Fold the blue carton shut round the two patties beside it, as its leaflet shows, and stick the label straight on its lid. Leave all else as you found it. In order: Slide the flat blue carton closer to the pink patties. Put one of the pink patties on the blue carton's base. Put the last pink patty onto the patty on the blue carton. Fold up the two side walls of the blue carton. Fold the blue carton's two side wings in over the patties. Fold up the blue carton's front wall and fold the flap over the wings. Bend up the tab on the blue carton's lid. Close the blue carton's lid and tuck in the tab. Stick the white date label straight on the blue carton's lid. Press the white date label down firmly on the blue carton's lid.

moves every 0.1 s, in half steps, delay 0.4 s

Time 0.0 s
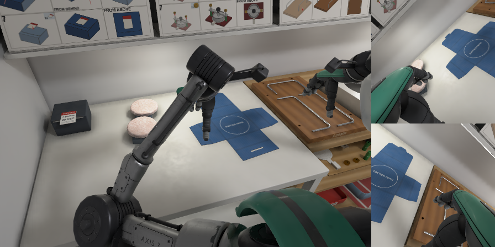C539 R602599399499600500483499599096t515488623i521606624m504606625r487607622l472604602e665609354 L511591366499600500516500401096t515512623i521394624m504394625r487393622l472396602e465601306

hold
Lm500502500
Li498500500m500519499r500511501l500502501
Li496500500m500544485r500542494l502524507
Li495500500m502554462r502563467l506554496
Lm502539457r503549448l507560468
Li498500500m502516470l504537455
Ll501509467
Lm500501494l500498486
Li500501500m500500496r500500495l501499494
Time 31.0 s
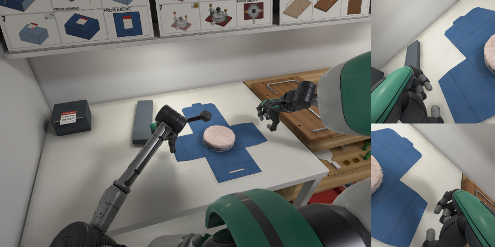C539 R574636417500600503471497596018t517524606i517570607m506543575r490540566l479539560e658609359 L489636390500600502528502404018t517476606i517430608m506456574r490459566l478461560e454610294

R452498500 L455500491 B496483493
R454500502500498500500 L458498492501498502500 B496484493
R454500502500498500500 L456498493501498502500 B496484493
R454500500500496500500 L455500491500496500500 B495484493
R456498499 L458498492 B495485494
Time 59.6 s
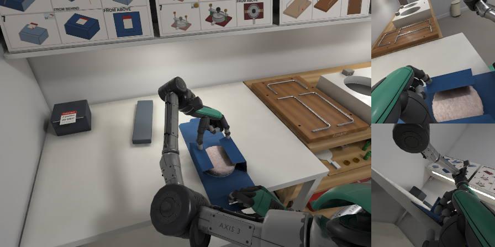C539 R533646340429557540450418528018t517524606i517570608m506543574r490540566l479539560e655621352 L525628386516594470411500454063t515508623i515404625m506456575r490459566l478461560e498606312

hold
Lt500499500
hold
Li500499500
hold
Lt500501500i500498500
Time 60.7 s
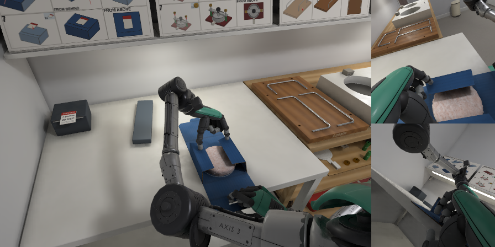C539 R533646340429557540450418528018t517524606i517570608m506543574r490540566l479539560e655621352 L525628386516594470411500454062t515508623i516406627m506456575r490459566l478461560e498605312

hold
hold
Li499500500
hold
hold
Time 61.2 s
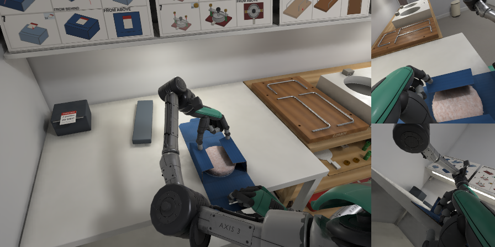C539 R533646340429557540450418528018t517524606i517570608m506543574r490540566l479539560e655621352 L525628386516594470411500454063t516508623i516404626m506456575r490459566l478461560e498605312

Li499501500
hold
hold
hold
hold
hold
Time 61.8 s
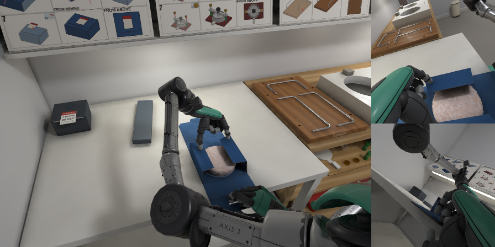C539 R533646340429557540450418528018t517524606i517570608m506543574r490540566l479539560e655621352 L525628386516594470411500454064t516508623i516403626m506456575r490459566l478461560e498605312

hold
hold
hold
Li500501500
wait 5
Li499501501
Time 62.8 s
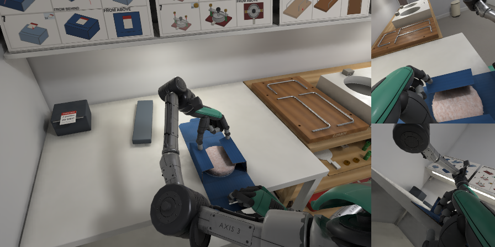C539 R533646340429557540450418528018t517524606i517570608m506543574r490540566l479539560e655621352 L525628386516594470411500454063t516508623i515404626m506456575r490459566l478461560e498605312

hold
Lt501500500
hold
Li500499499
Lt501500500i500497499
Li500495498
Lt502500500
Li500497499
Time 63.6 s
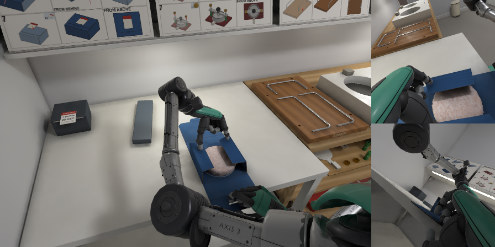C539 R533646340429557540450418528018t517524606i517570608m506543574r490540566l479539560e655621352 L525628386516594470411500454063t516508623i515405627m506456575r491459566l478461560e498605312

Li500499500
Lt501500500i500501500
hold
Li499503501
Rt500501500i500498499 Li499503501
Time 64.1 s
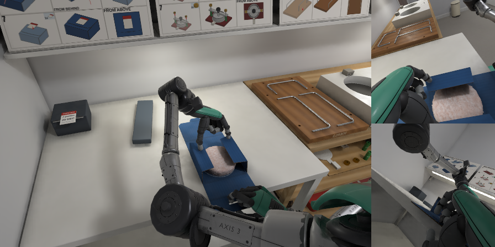C539 R533646340429557540450418528018t517524606i517570608m506543574r490540566l479539560e655621352 L525628386516594470411500454065t518508623i516400625m506456575r490459566l478461560e498606312

R504500499499500498500t501505500i501495499 Li499504501
R506498498499500496500i501495500 L502502499
R504490501493502490500i500495500
R501478502487504479500t500502500i500496500e492474515 L504500501
R497462503485508473500e481464520 Li501501500
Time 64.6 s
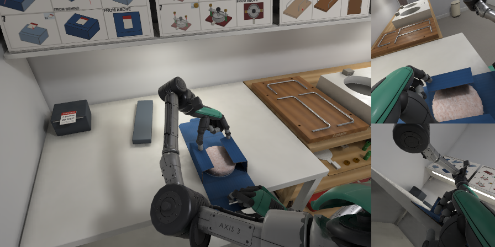C539 R533646340429557540450418528018t517524606i517570608m506543574r490540566l479539560e655621352 L525628386516594470411500454065t518509623i515402626m506456575r490459566l478461560e498606312

R495452506483510472500t500502500e474464517
R496456508484510476500t500501499i500498499l500500499e474470512 L502500499t499500500
R497464509488508481500t501507497i502492496m500500498r500500498l500500498e478474509
R497470509491508484500t501513494i502487493m500500497r500500497l501500497e482488502
R495470512489508485500t501511495i502490495m500500497r500500497e484504495 Li500501501
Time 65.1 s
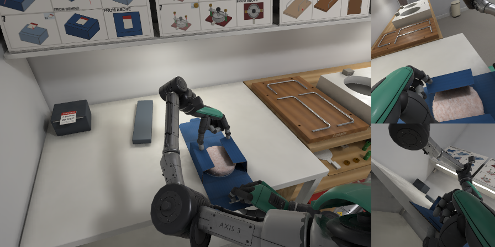C539 R534642340439569537441428536009t517529606i518563608m506543574r490540566l479539560e653616355 L526628386516594470411500454064t519509623i515404626m506456575r490459566l478461560e498605313

R494464521486510481500t500497502i499507504m500500502r500500502l500500502e477498494 Li500502501
R490456530485512478500t499495503i498509505m500500502r500500502l500500502e468468506
R487454540488508483500t499495503i498510505m500500502e473454513 Li500501500
R486460544i499503501m500501501r500500501e488454516
R488466550t499499500i500499499e499456517 Li500499500
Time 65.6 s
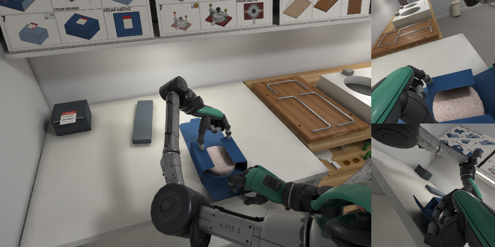C539 R533633343456584532432445549000t518535604i519555604m506543571r490540563l479539557e648612356 L526628386516594470411500454064t518509623i516404626m506456575r490459566l478461560e498606313

R487472554e503448518
R485480559500506500500e498456513 Li500498499
R485488561500510500500t499501500i500499500e491476505
R489500552498518501500e482494497 Li499498499
R493508538497526499500t500502499e474500489
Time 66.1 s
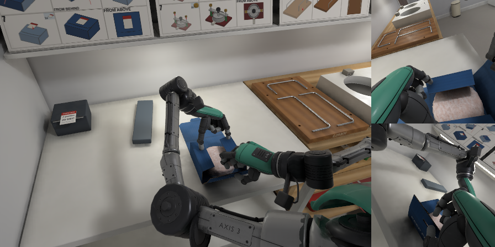C539 R531623353467591527430458557009t518530607i518564608m506543574r490540566l479539559e643602359 L526628386516594470411500454064t518509623i516405626m506456575r490459566l478461560e498606313

R496514526499522498500t500502499 Lt500499500
R494518523t500502499 Li500501500
R496520520 Lt501500500
R495520518 Lt501500500i501503501
R496522516497500499500
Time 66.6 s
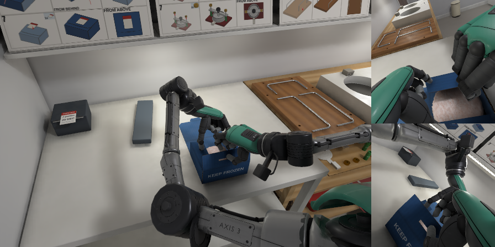C539 R527621367472591530437459566008t517530607i518563608m506544574r490540566l479539559e639596359 L526628386516594470411500454065t518509623i515402625m506456575r490459566l478461560e498606313

R496524514494500495500i501497498 Li501503501
R495524512491500492500t500503500i501494497m500500499r500501498l500500499 Li501503501
R496524508491500492500t500502500m500500497r500500497l500500498
R499520498491500492500l500500497 Li500503501
R502514487493498492500m500500497r500500497
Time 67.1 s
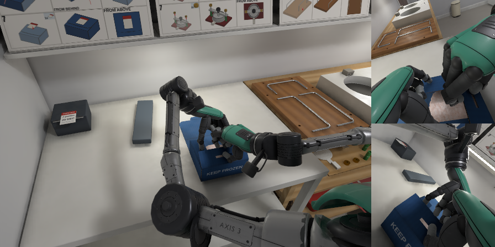C539 R526625372474592530440460569007t518532605i517565609m506544574r490540566l479539559e638597358 L526628386516594470411500454065t519509622i515402626m506456575r490459566l478461560e498606313

R506512477493498492500m500500497e498492501 Li500501500
R506510473491498492500e497484503 Lt499499500
R505508475492500494500e497484503 Li500498499
R506508477492500494500r499501499l500501499e497486503 Li499498499
R502496472501492502500e506490505
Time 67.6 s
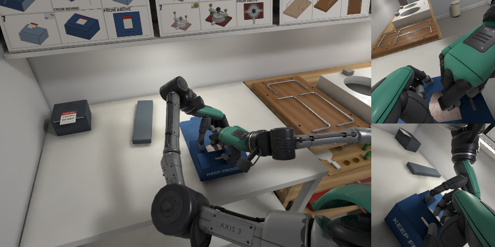C539 R526628372481595523438470573006t518533603i517565609m506544571r490540563l479539556e636597357 L526628386516594470411500454063t519509622i516405627m506456575r490459566l478461560e498606313

R494478466515484514500t500501501m500500499r500501499e517494507 Li499499500
R491466463522480523500t500502501i500498500r500501499l501500499 Lt498500500
R489466459522480523500t500501500m500500498r500501498l501500498
R495476451522478523500i500501500e523522506
R506488437520476523500t500496501i500503501m500501505r500500504l500500503e528530504
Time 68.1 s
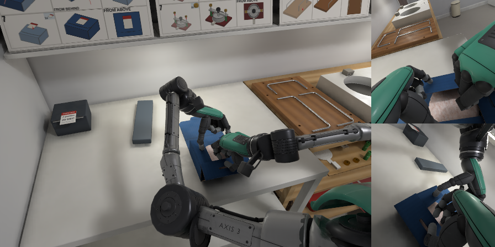C539 R528629365485597517435477573003t518534604i518560607m506544568r490541561l478540555e635593358 L526628386516594470411500454063t519508622i516404626m506456575r490459566l478461560e498606313

R514508437514476519500m500501505r500499504e531546499
R514524445509480514500t500497501m500500504r500500504e532566490
R510544465505484509500m500500502r500500502l500500502e531580480
R503552489501488504500m500500502r500500502e526568477
R495538516m500500502
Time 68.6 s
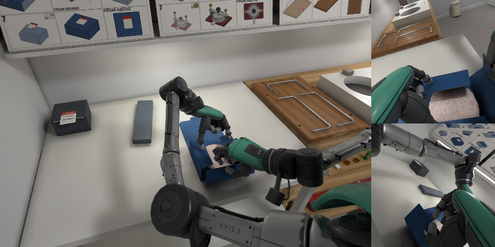C539 R526622353460587530431450552003t518534605i518560607m506544568r490542560l479540554e641596360 L526628386516594470411500454064t518508622i516403626m506456575r490459566l478461560e498606313

R489510539500498500500r500499501l500499501
R488494548m500500501r500499501
R486492550
R487500546l501499501
R490504541e502490506
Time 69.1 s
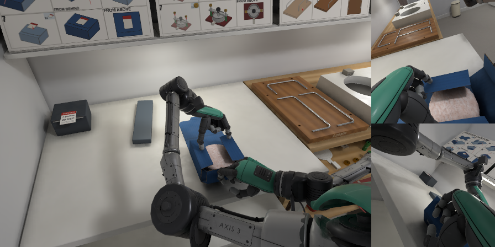C539 R527631346451582528429443541007t518531606i518562608m506544573r490541565l478540558e648612356 L526628386516594470411500454064t518509622i515403626m506456575r490459566l478461560e498606313

R492508530e501492504
R495510518i499501500 Lt499500500
R500512508501502502500
R507516502i499500501l500501500
R508514500501502502500
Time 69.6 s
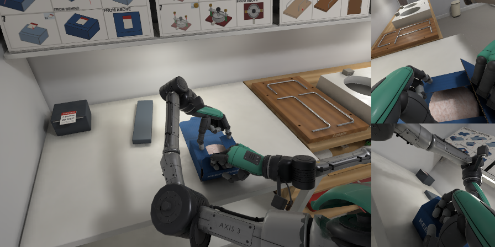C539 R524631359450582528428443540007t518531606i518562607m506544574r490540566l479539560e648609358 L526628386516594470411500454064t518509622i515403626m506456575r490459566l478461560e498606313

Ri500498501
Ri500497501
hold
Ri500496501
hold
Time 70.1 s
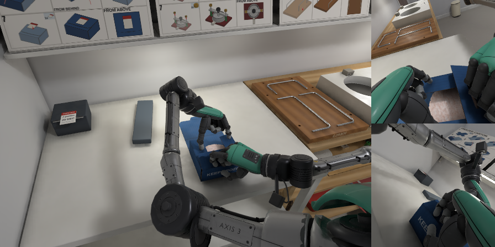C539 R524632361449581529430441540008t518531606i518565607m506544574r490540566l479539560e649610357 L526628386516594470411500454064t518509622i515403626m506456575r490459566l478461560e498606313

Ri500495501
hold
hold
Ri501494500 Li501500500
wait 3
R501514504
Li500501500
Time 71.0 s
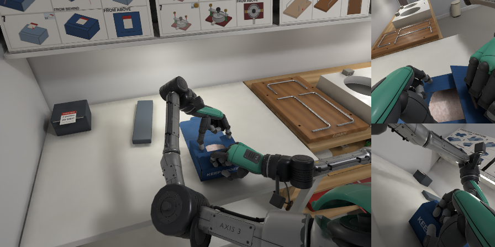C539 R524631361448580530430440540008t518531606i518564608m506544574r490540566l479539560e649610357 L526628386516594470411500454065t517509622i515403626m506456575r490459566l478461560e498606313

hold
Ri500495499 Li500502500
hold
Li500502501
hold
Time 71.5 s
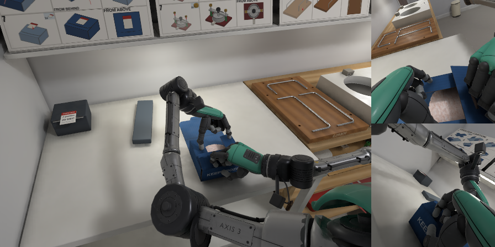C539 R524631361448580530430440540007t518531606i518563608m506544574r490540566l479539560e649610357 L526628386516594470411500454065t517509622i516402626m506456575r490459566l478461560e498606313

Li499502501
Ri500496500
Li500501500
Li500500499
Li500498499
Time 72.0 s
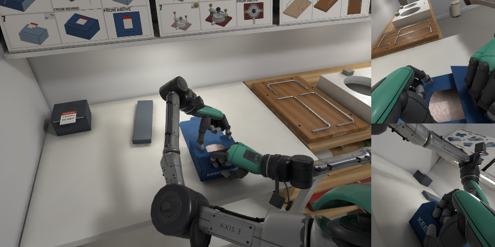C539 R524631361448580530430440540007t518531606i518562607m506544574r490540566l479539560e649610357 L526628386516594470411500454064t517509622i516404626m506456575r490459566l478461560e498606313

hold
hold
hold
hold
Ri500497501 Li500501500
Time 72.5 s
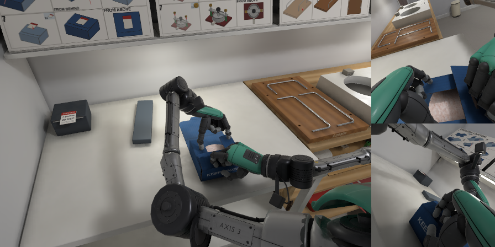C539 R524631361448580530430440540007t518531606i518562607m506544574r490540566l479539560e649610357 L526628386516594470411500454064t517509622i515404626m506456575r490459566l478461560e498606313

hold
hold
hold
R501516504506514505500 Li500502501
R501516504512528511500 L501502502
R498516501515532514500 L503502501i500502501
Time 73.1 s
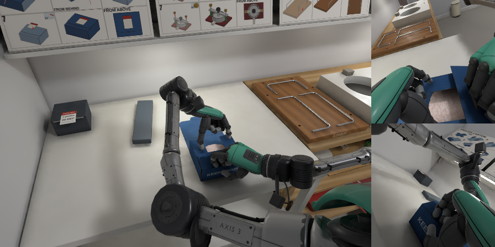C539 R524631361448580530430440540007t518531606i518562608m506544574r490540566l479539560e649610357 L526628386516594470411500454064t517509622i516403626m506456575r490459566l478461560e498606313

R496514501515532514500i500496500
R496512501515532516500e468552449 Li500501500
R498510501515534516500e468556439 L503502501i500500499
R499510503515534514500i499501501e466548437 Li500499499
R497508503513530515500e463528449 L503502501i500498500
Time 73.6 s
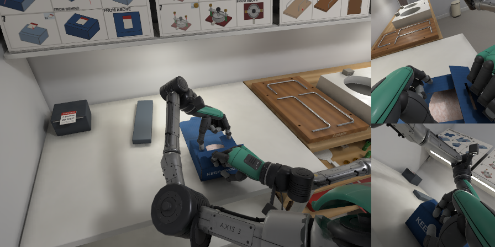C539 R524632361448574543441433545006t518531606i518561608m506544574r490540566l479539560e646617352 L526627386516594470411500454064t517509622i515405626m506456575r490459566l478461560e498606313

R499506503509520510500i499502501
Ri499502501 Lt501499500
Ri499502501
Ri499503501
hold
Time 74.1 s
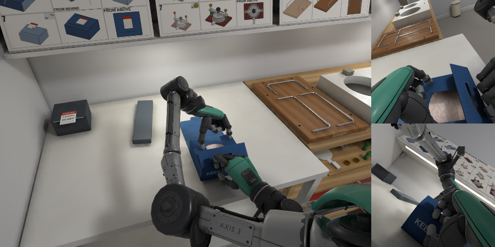C539 R523632362455559567466419548006t518531606i518560607m506544574r490540566l479539560e637628338 L527627386516594470411500454064t517509622i515404626m506456575r490459566l478461560e498606313

Li500499499
Ri499503501
Li500498499
Ri499503502 Li500499500
hold
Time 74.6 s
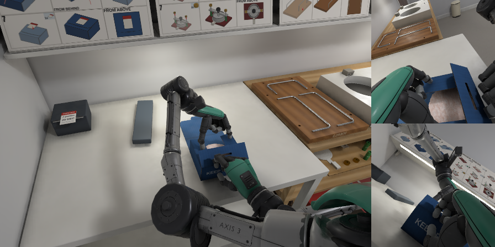C539 R523633362456557569469418548006t518531606i518561607m506544574r490540566l479539560e636628337 L527628386516594470411500454064t518508622i515403626m506456575r490459566l478461560e498606313

Li500501500
Ri499502501 Li500502501
L497494503t499487504i500508502
L485466513501498502500t498486500i499511499
L475448527503492503500t498484492i500510495
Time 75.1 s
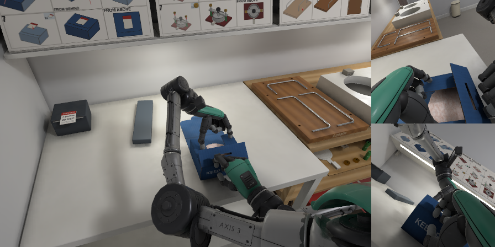C539 R523633362456557569469418548007t518531606i518562608m506544574r490540566l479539560e636628337 L527628386516594470411500454065t518508622i515401625m506456575r490459566l478461560e498606313

Ri499501501 L475464535504480505500t499490488i500506491
R500500500 L478490538506470506500t500491485i501508485
Ri499500500 L479502540507464508500t500496491i501509486
L481504539507464508500t500495494i500503492
L483506539509464508500t499499500i499499500
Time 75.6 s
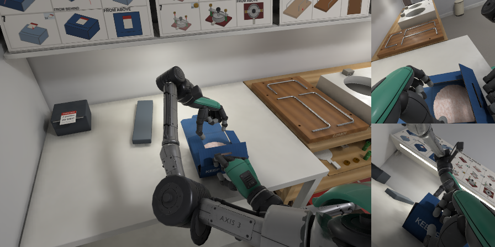C539 R523633362456557569469418548008t518531606i518564609m506544574r490540566l479539560e636628337 L523620390516595472414500450041t516491619i515414623m506456575r490459566l478461560e499603316

Ri499499499 L481506539509464508500t501487497i502511496m500500498r500500498l501500499
L480506538507464508500t500499499i500502499m501500500r499500500l501500500
L480508538507464508500i500500499
L482510537507466508500i499495501m500500501
L480512538507466508500
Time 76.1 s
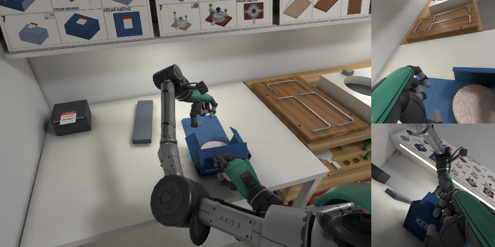C539 R523633362456557569469418548008t518531606i517564609m506544574r490540566l479539560e636628337 L518621401517597483435498424030t516483608i516422609m506456575r490459566l478461560e498602315

Ri500499500 L480516538505464509500
L480518536503464510500
L479522534502464512500
L478526532501464510500
L477528532499464511500
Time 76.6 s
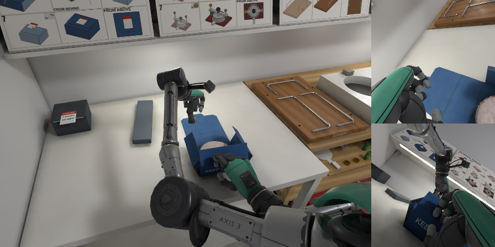C539 R523633362456557569469418548007t518531606i518563608m506544574r490540566l479539560e636628337 L512624412513599493463499407028t516482606i516424607m506456574r490460566l479461560e498602315

L477530532499464511500
L478530532499466511500
L481526527499470511500
L488512514500482506500
L497504503
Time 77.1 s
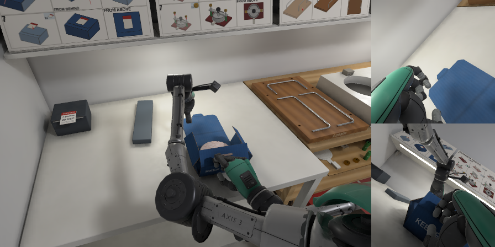C539 R523633362456557569469418548007t518531606i518563608m506544574r490540566l479539560e636628337 L506631422506600497496497400028t516483606i516424607m506456574r490460566l479461560e500603317

hold
L500500500
Ri500499500
R500500500498498501500 L504494499500504500500t499504503i499496503
R501500497497494497500 L512478492503518495500t499509510i499491511e489490493
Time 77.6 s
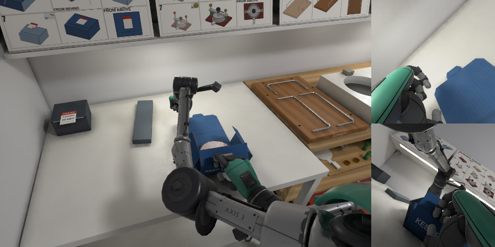C539 R523633362456557569469418548007t518531606i518563608m506544574r490540566l479539560e636628337 L502635426501600497514497401028t516483606i516424607m506456574r490460566l479461560e503604321

R502498493494490494500i499499501 L521464487504530492500t499511515i499489517
R501498491494490494500 L524456484505534490500t500515514i500486513
R501498491494490494500 L524456484505534490500t502517508i501487506
R501498491492488494500 L520460483503536489500t501516501i501486499
R501496491492488494500 L519462480503536489500t499510499i500491498
R501496491494488494500 L517468474503534489500
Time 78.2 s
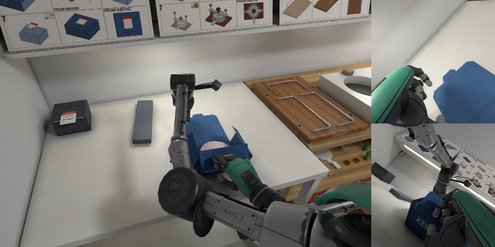C539 R523633361455561565464421549007t518531606i518562608m506544574r490540566l479539560e638628338 L506630424504600498499498400045t515493620i515411623m506456574r490460566l479461560e502602320

R501496491494488494500 L513474469503534489500
R501496489494488494500i500501499 L512480465500536487500t500501500
R501498491494490494500 L508486460498534488500
R502498493494490494500 L505488456498534488500
R501496491492490494500 L505490455498534488500
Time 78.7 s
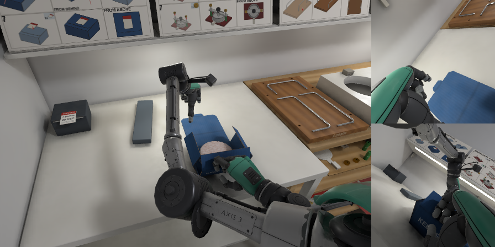C539 R524633358452567556454426549006t518531606i518562609m506544574r490540566l479539560e641628341 L511620418513599499467504406071t515511623i515396624m506456574r490460566l479461560e500600318

R501496491492488494500 L505492455498534486500
R501498491494488494500 L505494455498536486500
R501498491494490494500 L507492456498536488500
R501498491494490494500 L507492456498534488500
R501496491494488494500 L507492454496534489500
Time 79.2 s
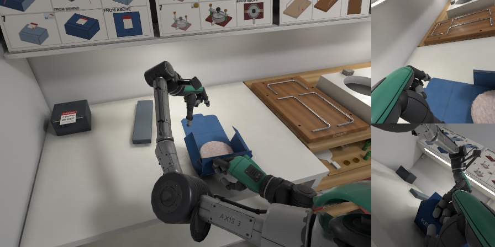C539 R524632356451574547445432549007t518531606i518562608m506544574r490540566l479539560e643627343 L513616407523597493439509422072t515512623i515396624m506456574r490460566l479461560e499601317

R501496491492488494500e505484517 L507492454496534489500
R501498491492488494500e505478522 L507490456498536488500e499492503
R502498493494490494500e504478520 L505492463499532490500e496490501
R501498496 L502496479e496492501
L502500493497504499500
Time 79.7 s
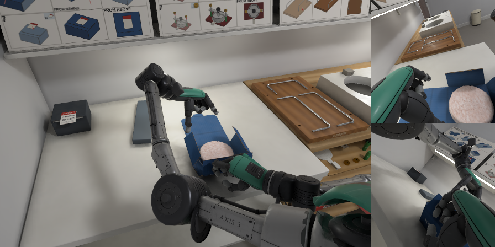C539 R524632353451579537436439546007t518531606i518563608m506544574r490540566l479539560e645625346 L515614394530594483418516445072t515512623i515396624m506456574r490460566l479461560e499601316

hold
hold
L497530499
L497556499500502500500
L511552501501502496500
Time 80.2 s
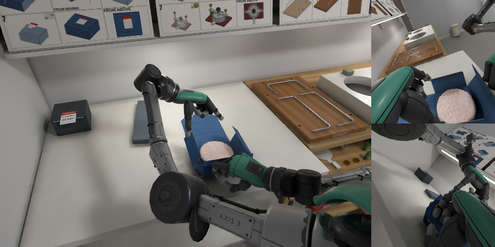C539 R524632351452582532431443545007t518531606i518563608m506544574r490540566l479539560e646621349 L516613388532592477411521460072t515512623i515396624m506456574r490460566l479461560e498600316

L529534506502500493500
L545518509505500490500
L554510511507500487500
L556508512506500486500
L554510511505500488500
